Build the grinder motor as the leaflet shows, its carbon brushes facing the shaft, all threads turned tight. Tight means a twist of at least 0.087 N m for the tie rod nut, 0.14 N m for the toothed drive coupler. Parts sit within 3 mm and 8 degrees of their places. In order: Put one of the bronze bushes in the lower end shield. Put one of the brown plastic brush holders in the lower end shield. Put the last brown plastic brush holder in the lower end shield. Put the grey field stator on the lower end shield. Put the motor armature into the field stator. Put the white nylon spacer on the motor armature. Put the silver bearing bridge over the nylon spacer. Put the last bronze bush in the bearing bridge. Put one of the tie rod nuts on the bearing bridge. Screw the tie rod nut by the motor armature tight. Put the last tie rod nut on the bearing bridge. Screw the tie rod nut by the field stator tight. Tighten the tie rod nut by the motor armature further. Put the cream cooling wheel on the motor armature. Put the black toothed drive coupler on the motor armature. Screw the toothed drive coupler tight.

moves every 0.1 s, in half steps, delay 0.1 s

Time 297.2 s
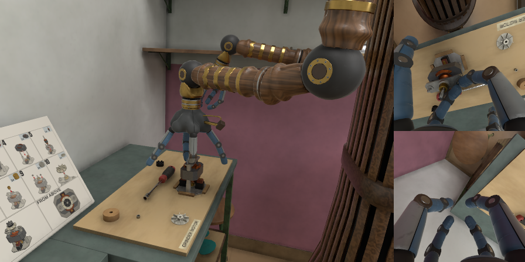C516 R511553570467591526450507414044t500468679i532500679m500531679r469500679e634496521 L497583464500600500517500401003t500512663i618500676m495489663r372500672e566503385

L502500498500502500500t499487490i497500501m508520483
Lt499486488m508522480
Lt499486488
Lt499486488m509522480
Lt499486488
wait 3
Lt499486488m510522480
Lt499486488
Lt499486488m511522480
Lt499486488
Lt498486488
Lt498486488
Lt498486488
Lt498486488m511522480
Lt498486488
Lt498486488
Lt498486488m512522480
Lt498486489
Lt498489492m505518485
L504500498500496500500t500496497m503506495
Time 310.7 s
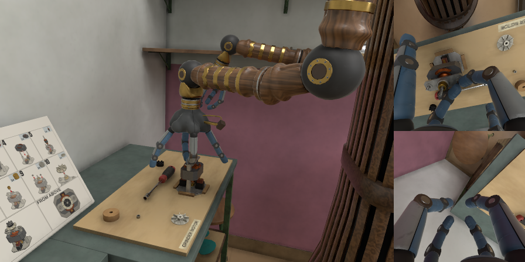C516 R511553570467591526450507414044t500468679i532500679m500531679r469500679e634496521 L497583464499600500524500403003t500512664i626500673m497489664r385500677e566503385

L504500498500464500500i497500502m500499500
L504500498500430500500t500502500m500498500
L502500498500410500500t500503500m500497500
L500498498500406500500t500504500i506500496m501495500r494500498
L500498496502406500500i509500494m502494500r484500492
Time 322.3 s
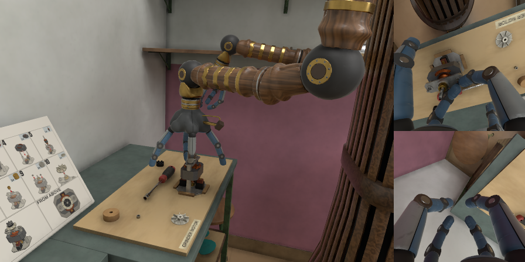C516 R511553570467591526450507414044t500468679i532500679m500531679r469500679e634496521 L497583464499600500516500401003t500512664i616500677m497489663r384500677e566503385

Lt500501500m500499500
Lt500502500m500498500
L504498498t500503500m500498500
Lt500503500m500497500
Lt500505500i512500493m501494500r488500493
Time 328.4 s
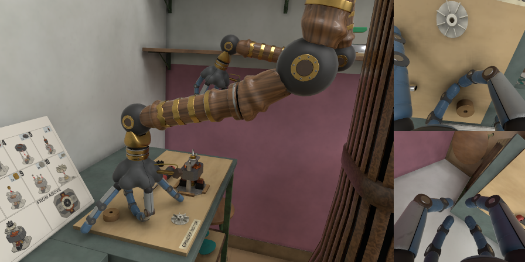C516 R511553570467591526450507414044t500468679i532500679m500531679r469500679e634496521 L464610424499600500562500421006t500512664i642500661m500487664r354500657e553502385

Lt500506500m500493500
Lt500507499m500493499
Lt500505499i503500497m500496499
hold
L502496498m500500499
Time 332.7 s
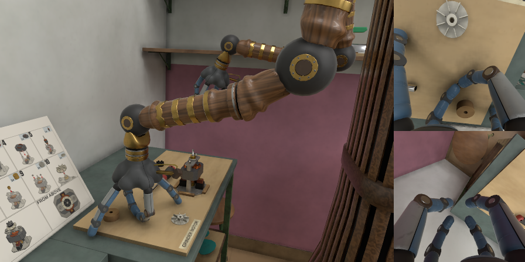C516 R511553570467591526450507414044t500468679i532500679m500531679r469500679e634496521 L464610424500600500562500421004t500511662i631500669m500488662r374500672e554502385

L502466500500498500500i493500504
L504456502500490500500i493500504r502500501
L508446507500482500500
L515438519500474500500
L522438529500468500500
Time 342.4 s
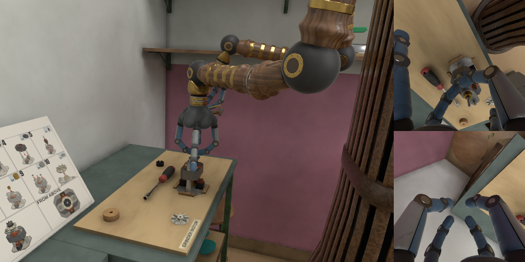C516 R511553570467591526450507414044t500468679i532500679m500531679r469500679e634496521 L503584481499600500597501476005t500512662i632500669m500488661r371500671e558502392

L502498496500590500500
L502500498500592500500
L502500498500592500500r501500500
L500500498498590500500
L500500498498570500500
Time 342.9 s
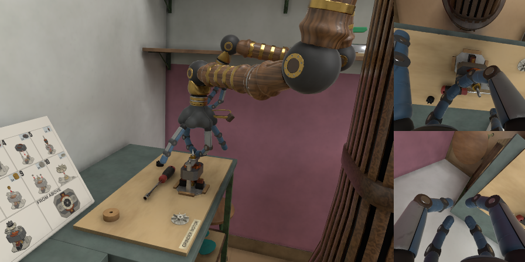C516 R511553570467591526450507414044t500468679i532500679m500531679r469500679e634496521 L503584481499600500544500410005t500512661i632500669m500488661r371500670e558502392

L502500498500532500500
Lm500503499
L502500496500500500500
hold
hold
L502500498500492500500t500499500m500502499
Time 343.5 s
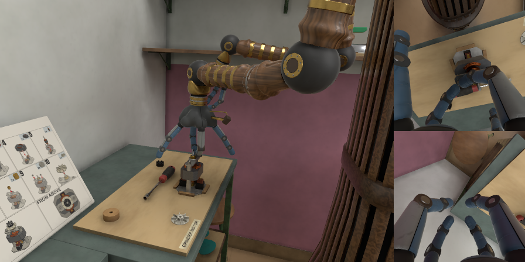C516 R511553570467591526450507414044t500468679i532500679m500531679r469500679e634496521 L503584481499600500522500402005t500512661i632500669m500488662r372500670e558502392

L502500498500482500500t500501500m500501500
L502500498502452500500m500499500
L500500496502422500500t500502500m500498500
L500500496500410500500t500502500m500497500
L500500498500408500500t500502500
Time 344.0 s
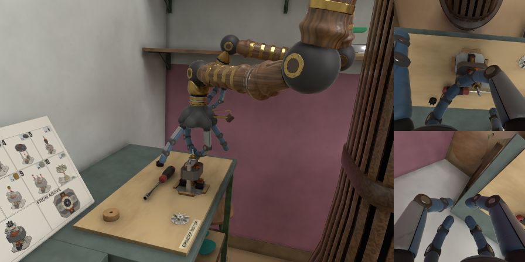C516 R511553570467591526450507414044t500468679i532500679m500531679r469500679e634496521 L503584481500600500568500427009t500514662i632500669m500486662r372500670e558502392

L502500498500406500500m500498500
L502498498502406502500t500501500i503500498r496500498
L500498496502408502500t500501501i508500494m500498501r489500493
L500498496500408500500t500501501i511500492r488500491
L502498498500408500500t500501501i509500492r489500492
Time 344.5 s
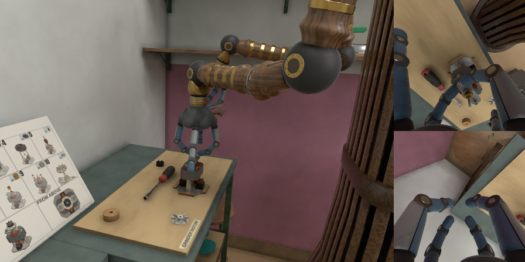C516 R511553570467591526450507414044t500468679i532500679m500531679r469500679e634496521 L503584481499600499599501516013t500516662i640500662m500483662r361500663e558502393

L502498498502408500500i506500494r493500494
L500500498502408500500i504500496r495500496
L500498498502428500500
L502498498500466500500
hold
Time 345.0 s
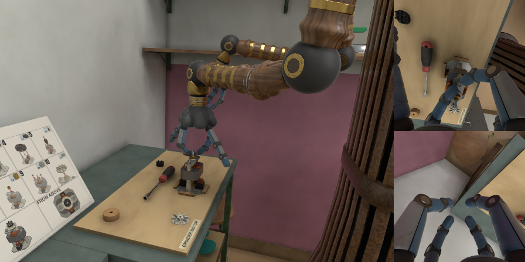C516 R511553570467591526450507414044t500468679i532500679m500531679r469500679e634496521 L503584481500600500573500569014t500517663i645500658m500483662r354500658e558502393

Li501500500
hold
Lt500495500m500504500
hold
Lm500504500
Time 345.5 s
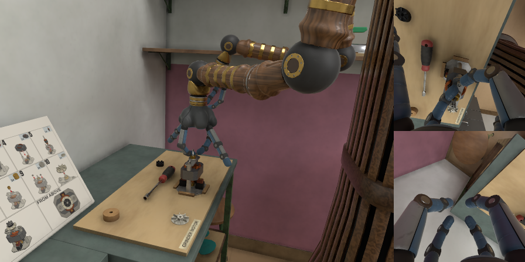C516 R511553570467591526450507414044t500468679i532500679m500531679r469500679e634496521 L503584481500600500573500568008t500513663i646500657m500486663r354500658e558502393

Lt500499498i499500501m500502498r501500501
Lt500498497i496500503m500505496r504500503
Lt500496496i491500507m500507494r508500507
L500498496500520500500m500506496r508500506
L502498496500558500500t500497498i492500506m500505497r508500506
L502500498500584500500i492500506r508500506
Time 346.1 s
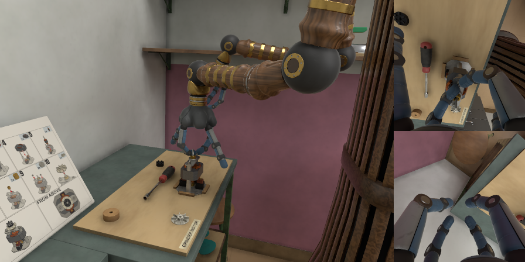C516 R511553570467591526450507414044t500468679i532500679m500531679r469500679e634496521 L503584481500600500585500552005t500512661i637500665m500488661r364500665e558502393

L502500498500590500500t500496498i492500505r508500505
L502500496500592500500i492500505r508500505
L502500496500592500500i492500505r508500505
L500500498500590500500i492500505r508500505
L500500498500590500500i491500505m499506497r507500504
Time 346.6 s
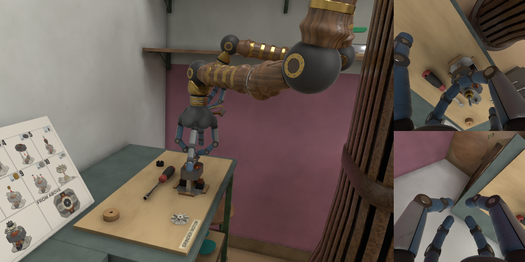C516 R511553570467591526450507414044t500468679i532500679m500531679r469500679e634496521 L503584481499600500595501468004t500512662i624500673m500488661r376500673e558502392

L500500498500592500500
L500500498500592500500
L502500498498590500500i497500501r502500501
L502500498498590500500
L500500496500570500500
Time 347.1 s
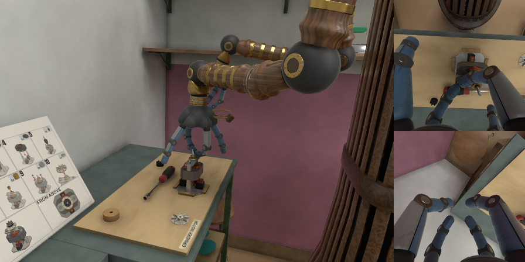C516 R511553570467591526450507414044t500468679i532500679m500531679r469500679e634496521 L503584481499600500536500407004t500512662i617500677m500488662r381500676e558502392

L500500496500534500500
hold
hold
L502500498500492500500t500497498i499500500m500504497r501500500
L502500498500482500500t500499499i499500500m500501499
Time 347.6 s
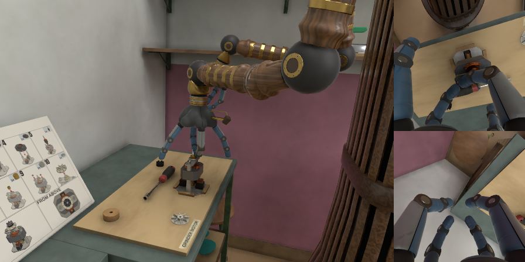C516 R511553570467591526450507414044t500468679i532500679m500531679r469500679e634496521 L503584481499600500524500403004t500512662i616500677m500488662r381500676e558502392

L500502498502452500500t500501500i501500500m500499500r499500500
L500502498502422500500t500502500i501500500r499500500
L502500498500408500500t500502500m499498500
L502500498500406500500t500503500m499497500
L502500498502408500500
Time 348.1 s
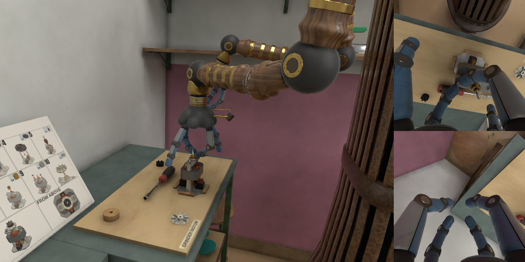C516 R511553570467591526450507414044t500468679i532500679m500531679r469500679e634496521 L503584481500600500580500440009t500515662i617500677m500486661r381500676e558502393

L500498496502408502500
L500498496500408502500t500501501i513500493m500499501r488500493
L502498496500408500500t500501501i517500490m500499501r485500491
L502498498502406500500i517500490m500499501r485500490
L500498498502406500500i515500489m500499501r487500491
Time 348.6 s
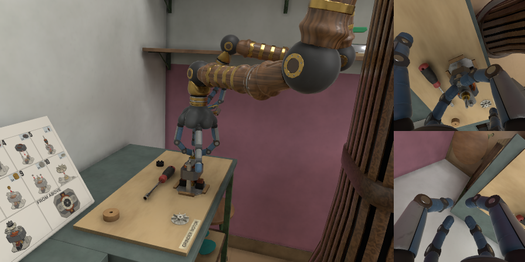C516 R511553570467591526450507414044t500468679i532500679m500531679r469500679e634496521 L503584481499600500594501533013t500517663i634500667m500484662r365500667e558502393

L500498498502408500500i512500491r488500490
L502498498500430500500i509500493r491500493
L502500496500466500500m500499500
Li503500498
Lr499500499
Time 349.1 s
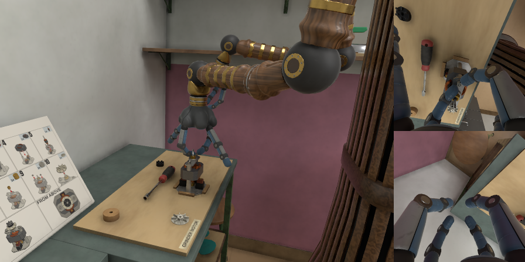C516 R511553570467591526450507414044t500468679i532500679m500531679r469500679e634496521 L503584481500600500573500569014t500517663i646500658m500483663r354500658e559502393

L502498498
Lt500499500m500501500
Lt500495500m500505500
hold
Lt500499500m500501500
L500498498500502500500t500499498i499500500m500503497r503500502
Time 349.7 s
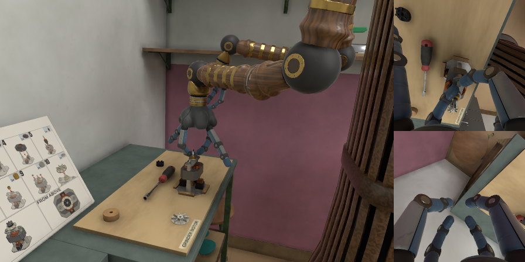C516 R511553570467591526450507414044t500468679i532500679m500531679r469500679e634496521 L503584481500600500573500568008t500513663i645500659m500486663r354500657e559502393

L500498498500528500500t500497497i496500503m500505495r507500506
L500498498500564500500t500496497i492500506m500507495r508500506
L502500496500586500500t500496497i493500505r508500506
L502500496500592500500t500498499m501502500r508500506
L502500496500592500500i503500498r508500505
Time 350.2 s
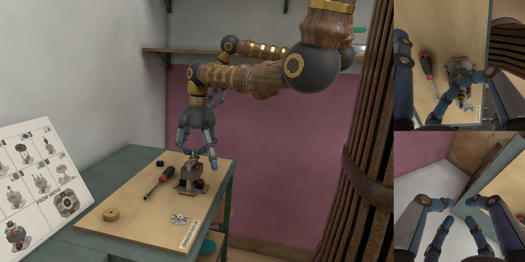C516 R511553570467591526450507414044t500468679i532500679m500531679r469500679e634496521 L503584481499600500599501516005t500513662i629500671m500488661r365500666e558502393

L502500498500590500500m500501500r507500505
L502500498500590500500i507500495r505500504
L502500496500592500500
L502500496498592500500
L500500498498590500500m500503499r499500499
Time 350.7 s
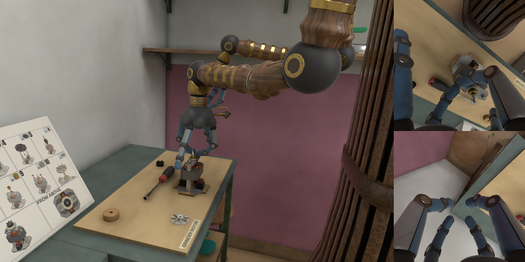C516 R511553570467591526450507414044t500468679i532500679m500531679r469500679e634496521 L503584481499600500581501441005t500512662i634500668m500487661r371500671e558502392

L500500498500590500500t500498499r498500498
L502500498500590500500
L502502498500564500500r500501500
L500502496500526500500r501500500
hold
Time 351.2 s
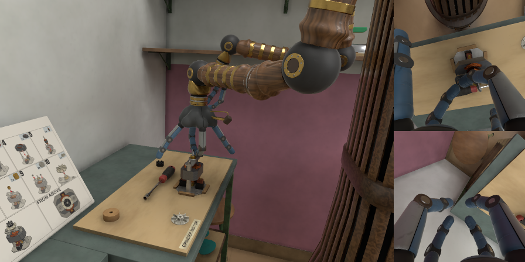C516 R511553570467591526450507414044t500468679i532500679m500531679r469500679e634496521 L503584481499600500522500402005t500512662i634500668m500488662r370500670e558502392

hold
L502502498500492500500m500502499
L502502498500482500500t500499500i501500500m500501500
L500502498500452500500t500501500m500499500
L500502496500420500500t500502500m500498500
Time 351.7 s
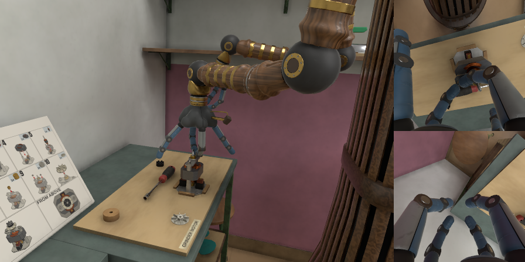C516 R511553570467591526450507414044t500468679i532500679m500531679r469500679e634496521 L503584481499600500531500405005t500513662i634500668m500488662r371500670e558502392

L502500496500406500500t500503500i500500501m500497500
L502500498502406500500i498500502m500497500
L502498498502406500500i499500501
L500498498500406500500t500501500i504500497r494500497
L500498498500408502500t500501500i508500494m500499501r489500493
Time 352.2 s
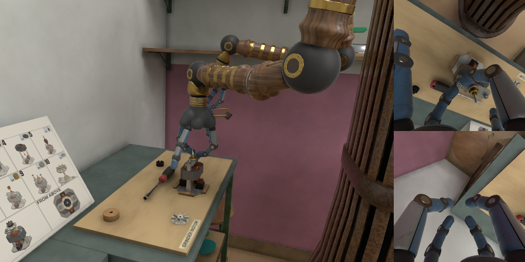C516 R511553570467591526450507414044t500468679i532500679m500531679r469500679e634496521 L503584481500600500593500464012t500516662i633500668m500484662r371500670e558502393

L500498498502408502500t500501501i510500492r489500492
L502498498502408500500i506500495m500499501r490500492
L502498496502408500500i505500495
L502500496500408500500i504500497r495500496
L502500498500430500500
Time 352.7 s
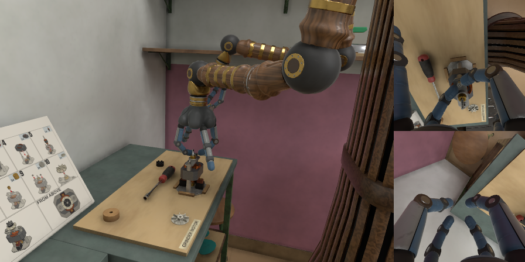C516 R511553570467591526450507414044t500468679i532500679m500531679r469500679e634496521 L503584481499600500587501549014t500517663i643500660m500483662r356500659e559502393

L500498498500466500500
hold
hold
hold
Lt500495500m500504501
hold
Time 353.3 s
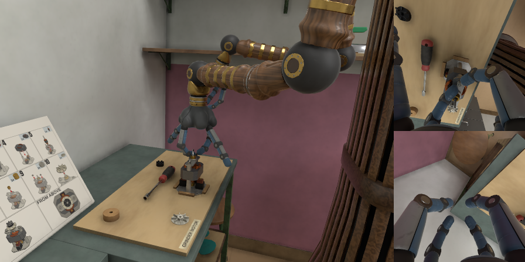C516 R511553570467591526450507414044t500468679i532500679m500531679r469500679e634496521 L503584481500600499573501568014t500517663i645500658m500483663r354500657e558502393

Lt500499499m500501499
Lt500499498i498500501m500502497r502500502
L502500498502522500500t500497496i492500506m500505495r507500506
L502498498500558500500t500496497m500506496r507500506
L502498496500582500500t500496497i492500506m500506496r508500506
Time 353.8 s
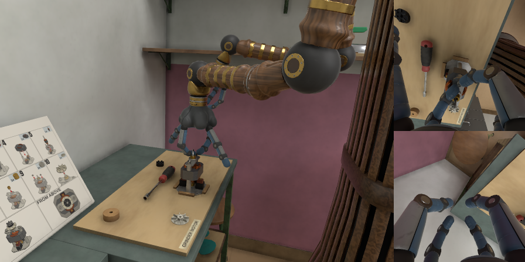C516 R511553570467591526450507414044t500468679i532500679m500531679r469500679e634496521 L503584481500600500581500558006t500513661i640500662m500487661r358500661e558502393

L500500498500590500500t500498500i492500506m500503499r508500506
L502500498500592500500i493500505r508500506
L502500496500592500500t500499500i493500504r508500505
L500502496500590500500i494500504m501503499r505500503
L500502496498590500500
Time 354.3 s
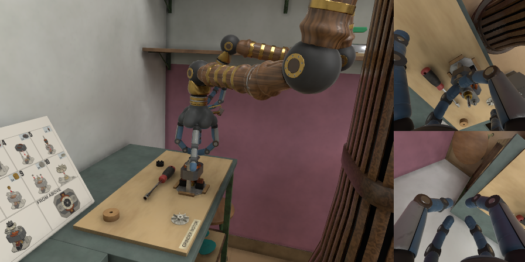C516 R511553570467591526450507414044t500468679i532500679m500531679r469500679e634496521 L503584481499600500597501476005t500512661i629500669m499488661r370500670e558502392

L502502496498592500500t500498499i499500501r501500500
L502502498500592500500
L502502498500590500500
L502502496500590500500
L502502496500570500500
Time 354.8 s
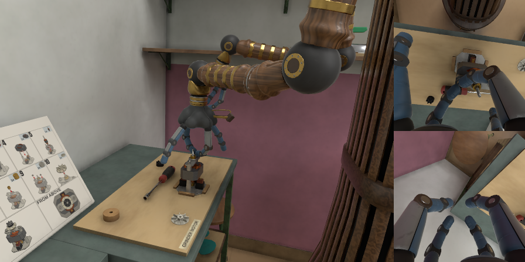C516 R511553570467591526450507414044t500468679i532500679m500531679r469500679e634496521 L503584481499600500544501410004t500512661i627500671m499488661r372500670e558502392

L502502498498534500500i501500499r499500500
hold
L500502496500498500500
hold
L502502496500496500500t500499500m501501500
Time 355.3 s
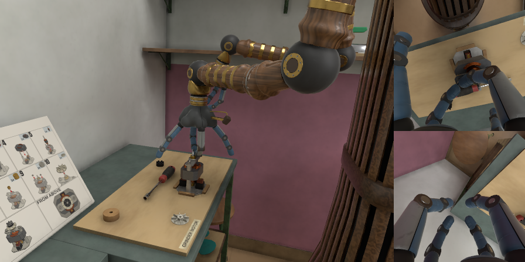C516 R511553570467591526450507414044t500468679i532500679m500531679r469500679e634496521 L503584481499600500522500402004t500512661i628500670m500488661r371500670e558502392

L502502498500490500500t500501500m499500500
L502502498500468500500m500499500
L502502496500434500500t500502500m500498500
L500500496502412500500t500502500m500497500
L500500496502406500500t500502500
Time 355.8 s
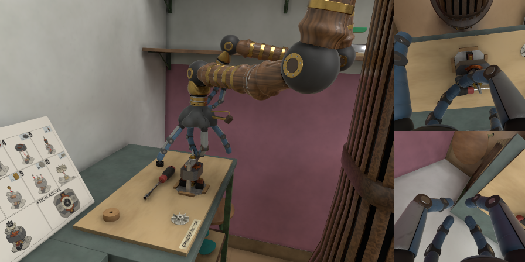C516 R511553570467591526450507414044t500468679i532500679m500531679r469500679e634496521 L503584481499600500554500416007t500514661i628500670m500487661r371500670e558502392

L502500498500406500500
L502498498500408500500t500501501i508500495m500498501r492500495
L500498498502408500500t500501501i512500492m500498502r488500491
L502498498502408500500t500501501i513500491r488500491
L502498498500408500500i509500493r491500493
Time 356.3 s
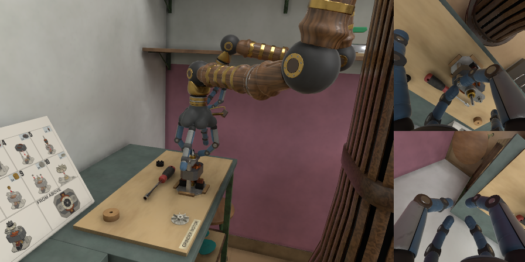C516 R511553570467591526450507414044t500468679i532500679m500531679r469500679e634496521 L503584481500600500599500489012t500516662i637500664m500484662r362500664e558502393

L502498496500408502500t500501500i506500495r494500495
L500500496500406502500
L500500498502414500500t500501500i502500498m500499500r499500499
L502498498502448500500r496500497
L502498496500482500500
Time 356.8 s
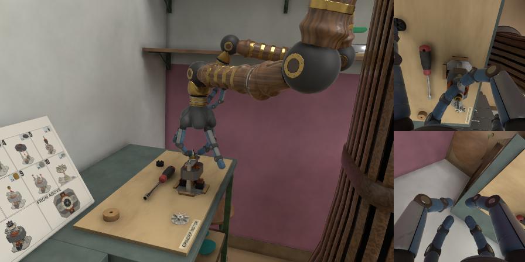C516 R511553570467591526450507414044t500468679i532500679m500531679r469500679e634496521 L503584481499600500574501567015t500517663i645500658m500483663r356500659e559502393

Lr498500498
hold
Lt500498500m500502500
Lt500495500m500505500
hold
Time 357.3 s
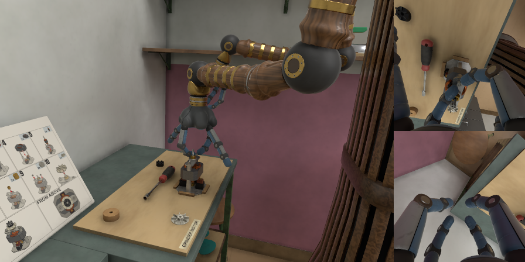C516 R511553570467591526450507414044t500468679i532500679m500531679r469500679e634496521 L503584481499600500573501568009t500514663i645500657m500486663r354500657e559502393

Lt500499499m500501499
Lt500498498i498500502m500503497r504500503
Lt500496497i495500505m500506495r507500506
L502498498500506500500t500496497i492500506r508500506
L502498498500538500500t500497498i492500506m500504498r508500506
L500500498500574500500t500499499i492500506m500502499r508500506
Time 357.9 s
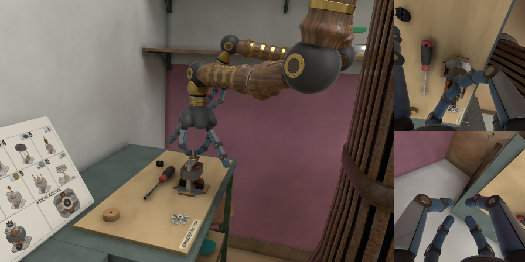C516 R511553570467591526450507414044t500468679i532500679m500531679r469500679e634496521 L503584481499600499577501564004t500512661i639500663m499488661r361500663e558502393

L500500498500590500500i493500505r508500505
L502500498500592500500i493500505m501502499r507500505
L502500498500590500500i494500504
L502500498500590500500i497500502
L502500498500592500500
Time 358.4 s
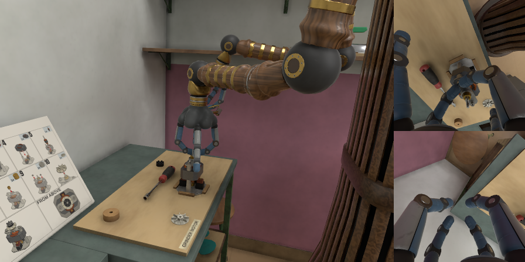C516 R511553570467591526450507414044t500468679i532500679m500531679r469500679e634496521 L503584481499600500599501485005t500512661i629500670m499488661r371500670e558502392

L502500498500592500500
L502500498498590500500
L502500496498590500500
L502500496500590500500t500499500
L502500498500584500500
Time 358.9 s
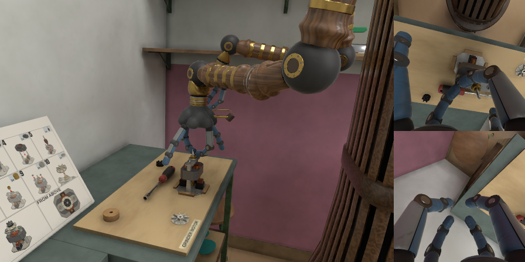C516 R511553570467591526450507414044t500468679i532500679m500531679r469500679e634496521 L503584481499600500552500415005t500512661i629500670m499488661r372500671e558502392

L502500498500552500500
L500500496500518500500
Lm501503499
hold
L502500498m501502499
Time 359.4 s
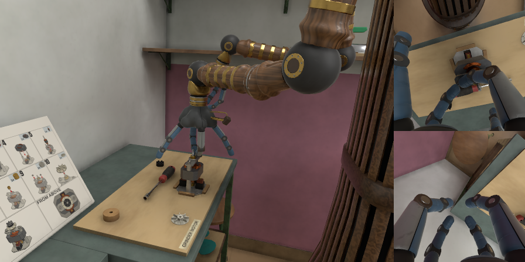C516 R511553570467591526450507414044t500468679i532500679m500531679r469500679e634496521 L503584481499600500522500402005t500512661i629500670m500488661r372500671e558502392

L502500498500494500500m500501500
L502500496500482500500t500501500m500499500
L502500496500452500500m500498500
L502500498500422500500t500503500m500497500
L500500498500408500500
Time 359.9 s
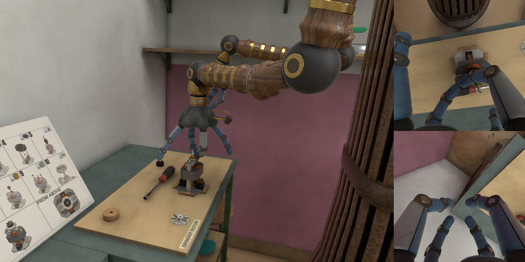C516 R511553570467591526450507414044t500468679i532500679m500531679r469500679e634496521 L503584481499600500554500416008t500514662i629500670m500486661r372500671e558502392

L500500498502406500500
L500498498502408500500i501500499r499500499
L500498496500408500500t500501501i509500494m500499501r491500494
L500498496500408500500i513500491m500498501r487500491
L502498498502408502500t500501501i512500491r487500491
